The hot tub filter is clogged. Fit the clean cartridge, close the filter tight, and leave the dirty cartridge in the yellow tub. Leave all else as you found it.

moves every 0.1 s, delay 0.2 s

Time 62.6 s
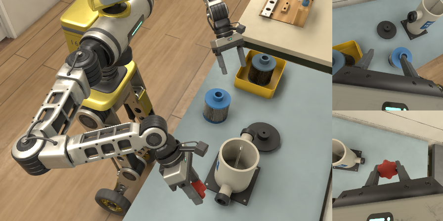C551 R527704344551580468489469405044e429676357 L565731477529575441410500457075e539702580

L477512481500509501500
L488508490500505500500
L497503497500502500500
L500500500
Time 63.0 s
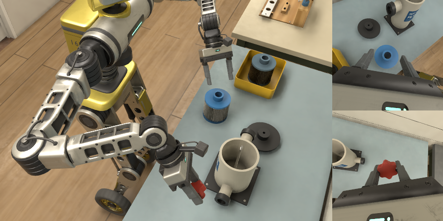C551 R527704344551580468489469405044e429676357 L554735469520576438405500469075e541708574

hold
L500501499500500500494
L500511494
L501522489500500500493
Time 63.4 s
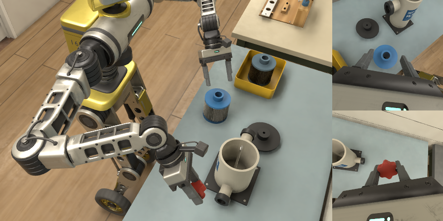C551 R527704344551580468489469405044e429676357 L554735468520576438405500470069e541708573

L501527489
L500527492
L500522496e497507498
L500516498
